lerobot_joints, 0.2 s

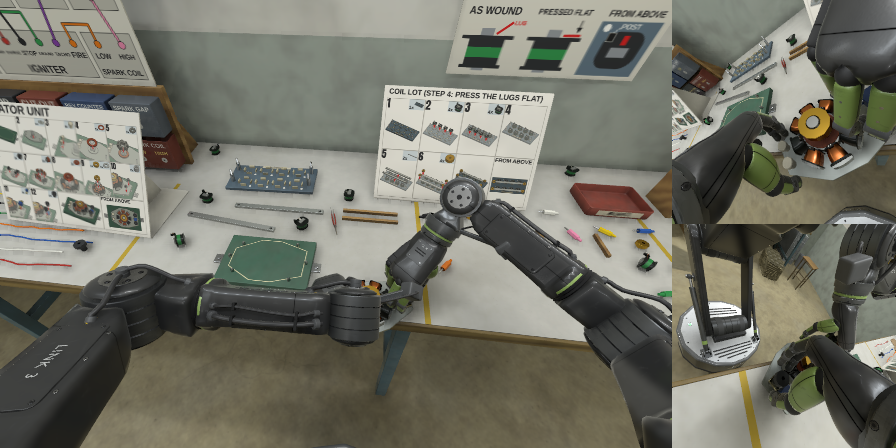R joints 43 41 -43 94 94 -98 -82, 400 -185 843, 1 1 -100, -56 83 0, 40, tips 15 19 125, 24 75 126, 6 74 125, -10 41 66, -21 39 60. L joints 63 8 -94 108 28 -106 109, 389 -40 823, 0 0 -100, -97 -23 0, 64, tips 15 -7 124, 24 -86 126, 6 -87 125, -10 -40 66, -22 -39 60. Torso joints 406. Base. Head -6 46. Camera 103 -10 1376, 69 -7 -72, -10 -100 0
{"right_j1.pos": 43.0, "right_j2.pos": 40.7, "right_j3.pos": -43.5, "right_j4.pos": 93.7, "right_j5.pos": 93.7, "right_j6.pos": -98.1, "right_j7.pos": -82.4, "right_grip.pos": 41, "right_thumb_x.pos": 15.2, "right_thumb_y.pos": 19.5, "right_thumb_z.pos": 124.7, "right_index_x.pos": 24.1, "right_index_y.pos": 74.5, "right_index_z.pos": 125.8, "right_middle_x.pos": 6.0, "right_middle_y.pos": 73.9, "right_middle_z.pos": 125.2, "right_ring_x.pos": -9.6, "right_ring_y.pos": 40.5, "right_ring_z.pos": 66.3, "right_little_x.pos": -21.5, "right_little_y.pos": 39.2, "right_little_z.pos": 59.9, "left_j1.pos": 63.2, "left_j2.pos": 7.6, "left_j3.pos": -93.9, "left_j4.pos": 108.5, "left_j5.pos": 27.8, "left_j6.pos": -106.1, "left_j7.pos": 109.3, "left_grip.pos": 67, "left_thumb_x.pos": 14.7, "left_thumb_y.pos": -7.0, "left_thumb_z.pos": 124.1, "left_index_x.pos": 24.0, "left_index_y.pos": -85.8, "left_index_z.pos": 125.8, "left_middle_x.pos": 6.3, "left_middle_y.pos": -86.7, "left_middle_z.pos": 125.5, "left_ring_x.pos": -10.2, "left_ring_y.pos": -39.9, "left_ring_z.pos": 66.2, "left_little_x.pos": -21.6, "left_little_y.pos": -38.8, "left_little_z.pos": 59.6, "t1.pos": 405.5, "forward.pos": 0.0, "left.pos": 0.0, "turn_left.pos": 0.0, "pan.pos": -5.7, "tilt.pos": 45.8}

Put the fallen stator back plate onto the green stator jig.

{"right_j1.pos": 42.9, "right_j2.pos": 40.7, "right_j3.pos": -43.5, "right_j4.pos": 93.7, "right_j5.pos": 93.6, "right_j6.pos": -98.0, "right_j7.pos": -82.4, "right_grip.pos": 33, "right_thumb_x.pos": 15.2, "right_thumb_y.pos": 25.5, "right_thumb_z.pos": 124.7, "right_index_x.pos": 24.1, "right_index_y.pos": 68.5, "right_index_z.pos": 125.8, "right_middle_x.pos": 6.0, "right_middle_y.pos": 68.8, "right_middle_z.pos": 125.2, "right_ring_x.pos": -9.6, "right_ring_y.pos": 40.5, "right_ring_z.pos": 66.4, "right_little_x.pos": -21.3, "right_little_y.pos": 39.2, "right_little_z.pos": 60.0, "left_j1.pos": 63.2, "left_j2.pos": 7.6, "left_j3.pos": -93.8, "left_j4.pos": 108.5, "left_j5.pos": 27.8, "left_j6.pos": -106.1, "left_j7.pos": 109.3, "left_grip.pos": 59, "left_thumb_x.pos": 14.7, "left_thumb_y.pos": -14.0, "left_thumb_z.pos": 125.1, "left_index_x.pos": 24.0, "left_index_y.pos": -82.8, "left_index_z.pos": 125.8, "left_middle_x.pos": 6.3, "left_middle_y.pos": -81.7, "left_middle_z.pos": 125.5, "left_ring_x.pos": -10.4, "left_ring_y.pos": -40.0, "left_ring_z.pos": 65.5, "left_little_x.pos": -20.9, "left_little_y.pos": -39.6, "left_little_z.pos": 58.8, "t1.pos": 405.5, "forward.pos": 0.0, "left.pos": 0.2, "turn_left.pos": 0.0, "pan.pos": -5.7, "tilt.pos": 45.9}
